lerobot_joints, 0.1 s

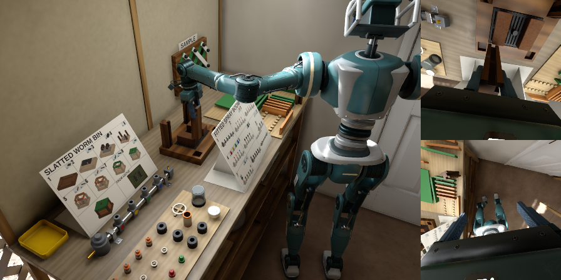R joints 144 25 -112 87 -43 97 -124, 404 -103 1333, 0 0 -100, 0 -100 0, 110. L joints 81 134 -85 84 -81 99 18, 16 673 1083, -7 -16 -98, 92 -39 0, 36. Torso joints 485. Base. Camera -1196 510 1835, 80 7 -59, 7 -100 -1
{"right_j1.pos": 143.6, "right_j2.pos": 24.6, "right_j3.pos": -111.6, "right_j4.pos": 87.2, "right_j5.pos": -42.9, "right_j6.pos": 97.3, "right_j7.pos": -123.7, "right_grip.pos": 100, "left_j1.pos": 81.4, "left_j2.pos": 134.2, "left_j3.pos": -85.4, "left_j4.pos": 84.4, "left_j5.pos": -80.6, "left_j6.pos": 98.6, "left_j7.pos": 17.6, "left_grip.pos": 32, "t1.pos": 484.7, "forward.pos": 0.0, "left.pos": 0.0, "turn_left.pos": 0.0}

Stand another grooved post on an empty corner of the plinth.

{"right_j1.pos": 143.5, "right_j2.pos": 24.4, "right_j3.pos": -111.6, "right_j4.pos": 86.8, "right_j5.pos": -42.9, "right_j6.pos": 97.5, "right_j7.pos": -123.9, "right_grip.pos": 100, "left_j1.pos": 82.1, "left_j2.pos": 138.2, "left_j3.pos": -87.4, "left_j4.pos": 84.5, "left_j5.pos": -81.1, "left_j6.pos": 97.8, "left_j7.pos": 15.9, "left_grip.pos": 0, "t1.pos": 482.6, "forward.pos": 0.2, "left.pos": 0.0, "turn_left.pos": 0.0}
